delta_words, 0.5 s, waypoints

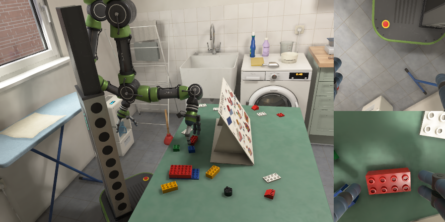R 59 714 1108, 0 100 0, 48 0 88, 80, tips 0 -49 146, 12 48 147, -12 48 146. L -401 905 1617, 4 100 1, -89 4 -46, 126, tips 0 75 145, 12 -74 147, -12 -74 147. Base. Camera 1627, -5 44 89, 99 11 0

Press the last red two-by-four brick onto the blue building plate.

R down 8 tipaway 0 close 5t500504500i500496500m500495500 L right 0 tipaway 0i500500500m500500500 B500500500
